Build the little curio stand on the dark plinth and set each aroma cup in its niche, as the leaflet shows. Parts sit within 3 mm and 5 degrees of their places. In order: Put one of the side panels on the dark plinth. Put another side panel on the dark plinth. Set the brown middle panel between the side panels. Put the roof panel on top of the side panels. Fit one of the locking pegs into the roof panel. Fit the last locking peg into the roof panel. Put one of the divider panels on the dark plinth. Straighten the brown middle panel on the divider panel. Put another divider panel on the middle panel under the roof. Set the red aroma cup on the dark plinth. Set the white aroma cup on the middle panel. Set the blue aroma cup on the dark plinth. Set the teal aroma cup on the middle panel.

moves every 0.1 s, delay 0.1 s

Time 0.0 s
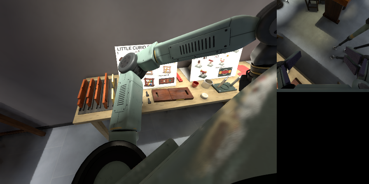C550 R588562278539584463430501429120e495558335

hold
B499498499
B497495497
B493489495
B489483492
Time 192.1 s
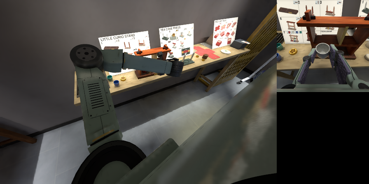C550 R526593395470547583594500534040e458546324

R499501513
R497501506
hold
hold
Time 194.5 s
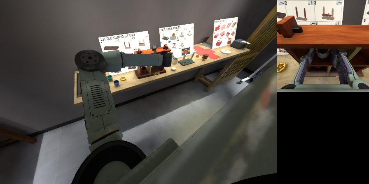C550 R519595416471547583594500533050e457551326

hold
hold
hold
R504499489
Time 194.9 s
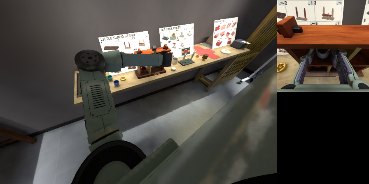C550 R519595416471548583594500533050e457551326

R508498477
R511497469e500490497
R509497465500499500500
R492496463499495499500
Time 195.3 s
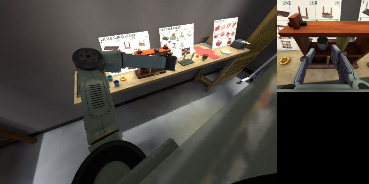C550 R523595403471547583595500533050e457548325

R472497464498491498500
R458501468498488498500
R453506471498486498500
R452512473499485499500
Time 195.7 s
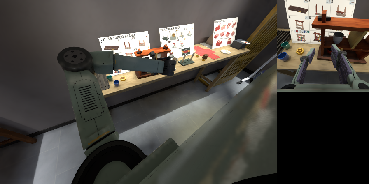C550 R508595389460550577588498547050e446546319

R453517474499484500500e482503489
R453523474499482501500e485506492
R456526475500482502500
R458530475501482503500e494505498
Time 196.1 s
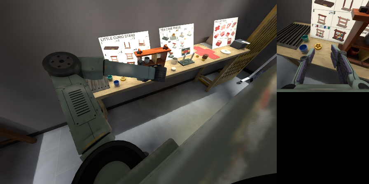C550 R488604378443550565575499567050e439549315

R462531477501483503500e498499499
R468526485500487502500e497503499
R475520494500491501500e495507499
R482514501500495501500e496506499
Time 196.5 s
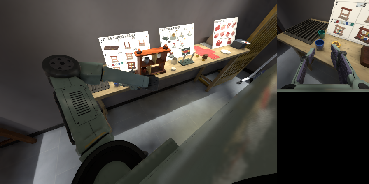C550 R474615371430548554561500579050e438550314

R489508504
hold
hold
hold
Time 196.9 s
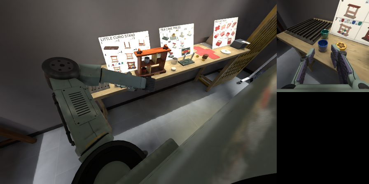C550 R472617372429547553560500580050e437551314

R500500500
hold
hold
R492505506500500500506
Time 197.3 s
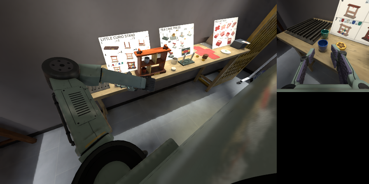C550 R472617372429547553560500580050e437551314

R483511512
R480513514
R482512513
R486509510
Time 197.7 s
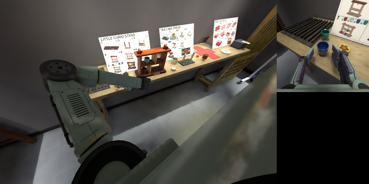C550 R464622378429547552559500580056e434553312

R491506507
hold
R499500501
hold
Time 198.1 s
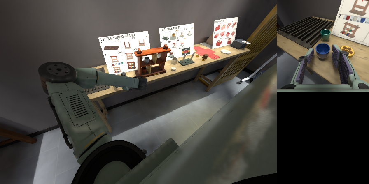C550 R462623379429547552560500580056e433554311

hold
hold
R500500500500500500460
R500500500500500500460
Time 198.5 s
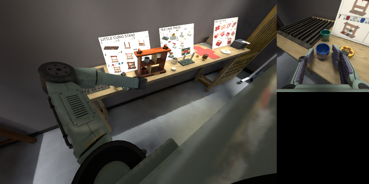C550 R462623379429547553560500580055e433554311

R500500500500500500460
R500500500500500500460
R500500500500500500460
R500500500500500500490
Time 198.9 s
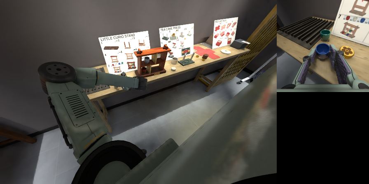C550 R462623379429547553560500580040e433554311

R500500500500500500490
R500500500500500500490
hold
hold
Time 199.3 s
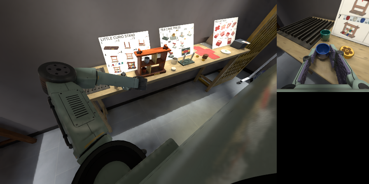C550 R462623379429547553560500580040e433554311

hold
hold
R505490496
R513480493
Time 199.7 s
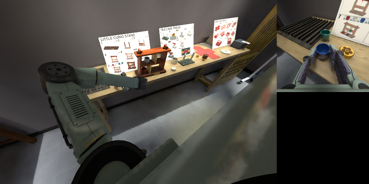C550 R462622379429547553560500580040e433553311

R527478496500503500500
R540484501499506500500
R549491508499509499500
R552497513500510499500
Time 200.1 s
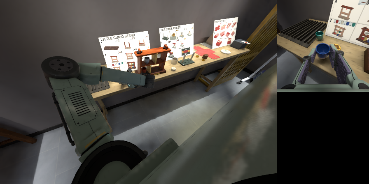C550 R478615379434548558566500575040e440551316

R553500515500511499500e531502521
R554501516500512500500
R552500516500512500500
R553500516500512499500
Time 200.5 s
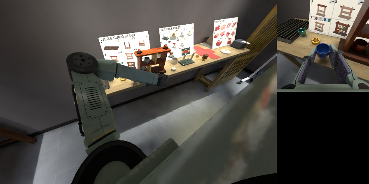C550 R501615386445548568578500563040e453552325

R554500515500512499500
R554500515500512500500
R553500515501512500500
R553500516501512500500e531501509
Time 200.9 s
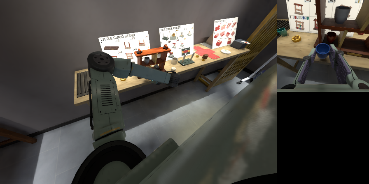C550 R525615392457549576587500549040e467555331

R551500516501512500500
R548500516501511500500
R534502519501509500500
R517503522501506500500
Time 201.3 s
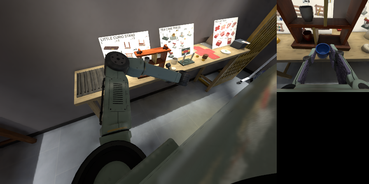C550 R545615400468547582593501536040e480557334

R505503519
R499503513
hold
R498500502
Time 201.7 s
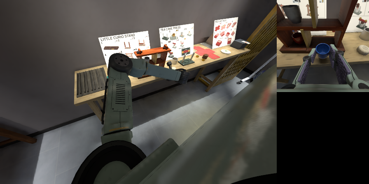C550 R546616406471547583594500533040e481558334

hold
hold
hold
hold
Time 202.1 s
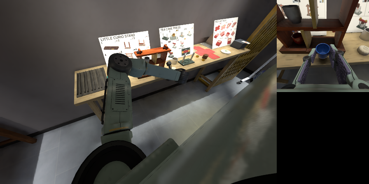C550 R546616406471547583594500533040e480558334

R496501511
R492501522
R490502525
R491501524
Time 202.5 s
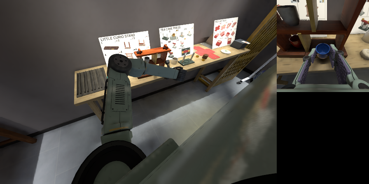C550 R543617413470547583594500533040e480559334

R492500522
R493500521
R495502516
R497503509
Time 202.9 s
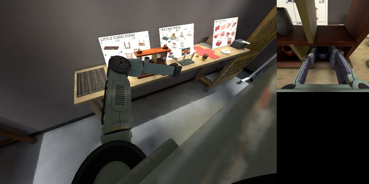C550 R540617422471547583594500533040e480561335

hold
hold
R500500500
hold
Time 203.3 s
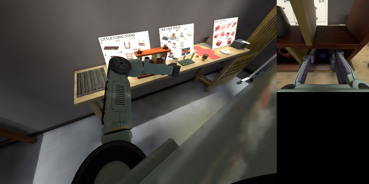C550 R540618423471547583594500533040e480562335

hold
hold
R500500500500500500510
hold
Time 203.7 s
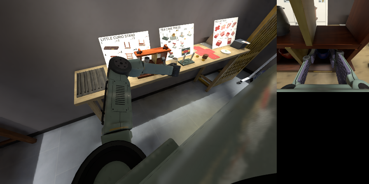C550 R540618423471547583594500533041e480562335

hold
hold
hold
hold
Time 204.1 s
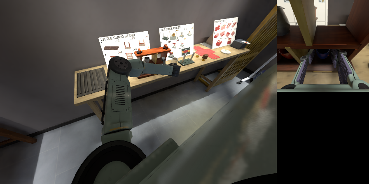C550 R540618423471547583594500533050e480562335

R504499489e500494499
R508498477e501493499
R511497469e500491498
R508498465499499500500
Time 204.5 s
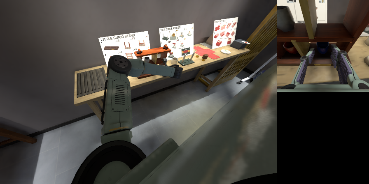C550 R543617414471547583595500533050e480559334

R492498462497494499500
R472499463495487498500
R457500466493483497500
R451500471493482497500
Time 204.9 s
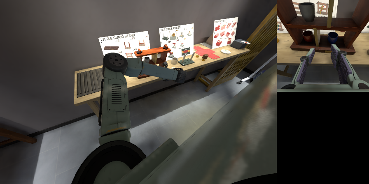C550 R533616399461553575589500546050e473557333

R448499475494481499500
R447499478495480500500
R446499482497480500500e480487490
R444499486498480501500e482480488
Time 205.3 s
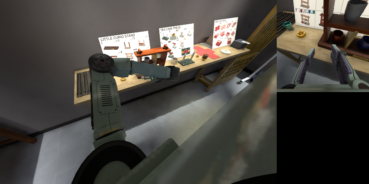C550 R510616389443558558573502569050e462554329

R443497491499480502500e482487489
R443498495500480503500
R443499500502481504500
R444499505503483504500
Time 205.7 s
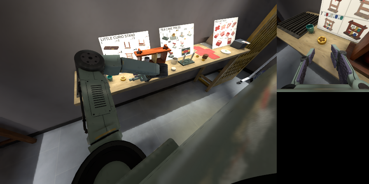C550 R486615387427555540550503586050e454551325

R446499508504484505500
R449499510504485505500
R459502510504490504500
R469505509503494503500
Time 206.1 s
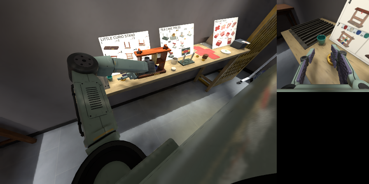C550 R464615391417548527531501595050e449552322

R481505506
R489504503
R495502501
R498501501500500500500
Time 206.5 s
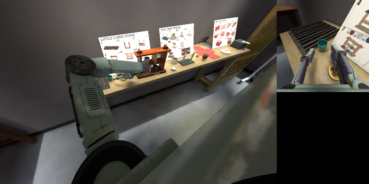C550 R458617393416547525529500596050e447554322

hold
R501500500
hold
hold
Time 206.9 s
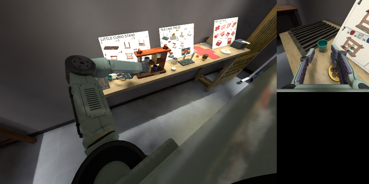C550 R458617393416547525529500596050e447554322

hold
R490505502500500500506
R480511505
R476513506
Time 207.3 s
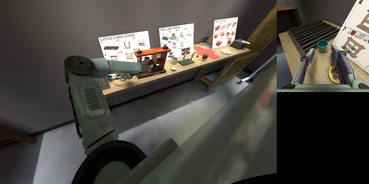C550 R454619394415547525529500596055e445555321

R479512506
R485509504
R490506503
R495503502
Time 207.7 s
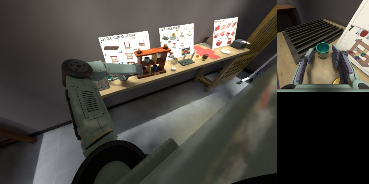C550 R447623396415547525529500596056e443557320

hold
hold
hold
hold
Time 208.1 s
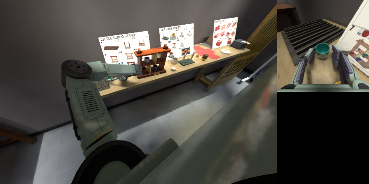C550 R447623396416547525529500596056e443557320

R500500500500500500460
R500500500500500500460
R500500500500500500460
R500500500500500500460
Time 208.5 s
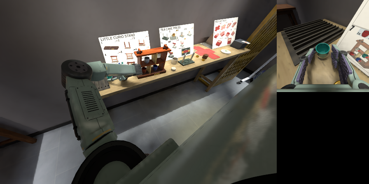C550 R447623396416547525529500596046e443557320

R500500500500500500460
R500500500500500500490
R500500500500500500490
R500500500500500500490
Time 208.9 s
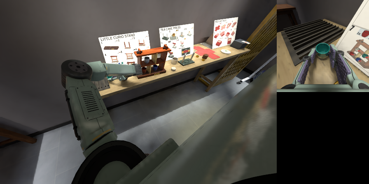C550 R447623396416547525529500596040e443557320

hold
hold
hold
hold
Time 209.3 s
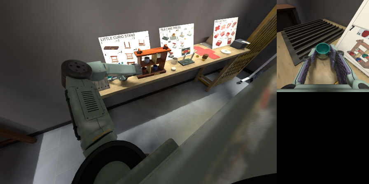C550 R447623396416547525529500596040e443557320

R506490498
R514480496
R527475494499505499500
R539477492498510499500
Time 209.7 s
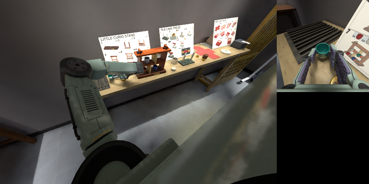C550 R453617394417548528532500595040e444553319

R547480491497515499500
R549485492496517499500
R552488493496519499500
R553488494497519499500
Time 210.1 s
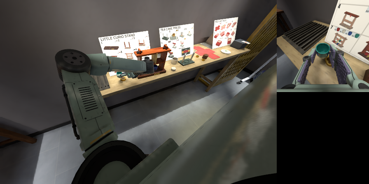C550 R474609391427551545555504584040e447546319

R552488496498518499500
R554487497499517500500
R554487499499516500500e520489506
R553488500500516500500
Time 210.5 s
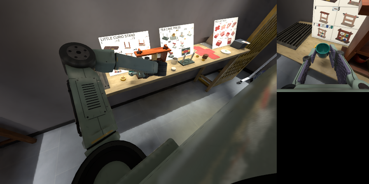C550 R498604389441552561574506567040e454541321

R552488502501515499500
R552489504501514499500e519507511
R553488507501513500500e520514514
R553489509502512500500
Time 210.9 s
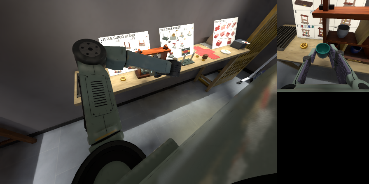C550 R520599391455552573587505550040e463543325

R552489512503511499500
R551489514503509499500
R549490518504508499500
R543492520504507499500
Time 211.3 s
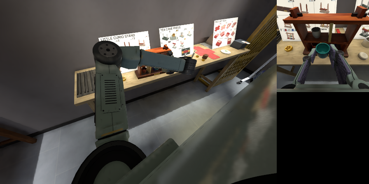C550 R543594397466549580593502538040e477545330

R529496522503505499500
R514500523502503499500
R503502519
R497502512
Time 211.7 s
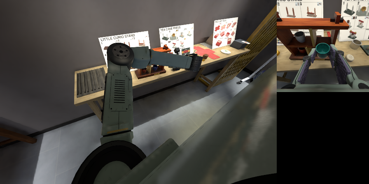C550 R551593406470547583594500534040e484548331

R497501506
hold
hold
hold
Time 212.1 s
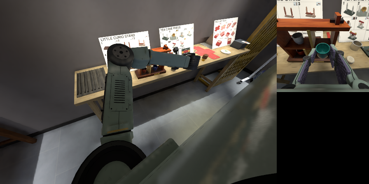C550 R551594407471547583594500533040e483548332

hold
hold
hold
R499500500
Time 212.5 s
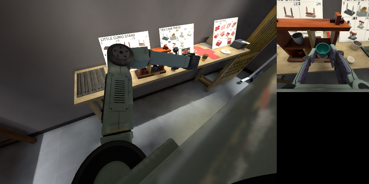C550 R550594407471547583594500533040e483548332

hold
hold
hold
R497500509500501500500
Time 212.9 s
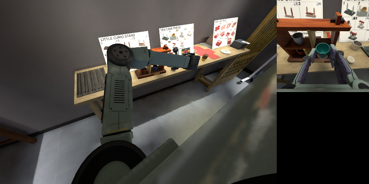C550 R550594407471547583594500533040e483548332

R494501518
R492502521
R493502519
R494501517
